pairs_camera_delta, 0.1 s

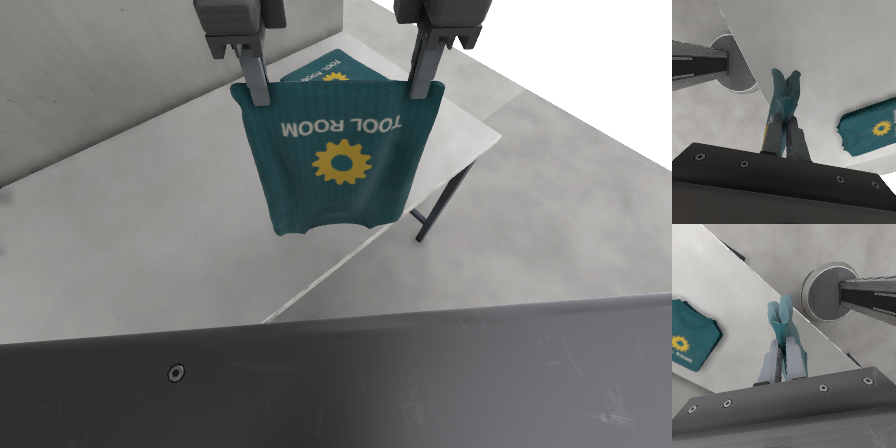R 105 -180 355, 0 47 88, 6 88 -47, 8. L -95 -168 349, 0 47 88, -7 -88 47, 8. Base. Camera 1442, 0 -47 -88

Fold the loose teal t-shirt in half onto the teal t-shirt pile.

R: position x=+0 y=+0 z=-1 grip=+1 | L: position x=+0 y=+0 z=-1 rotation rx=+0.1 ry=+0.0 rz=+0.0 grip=-1 | base forward=+0 left=+0 turn_left=-7.3
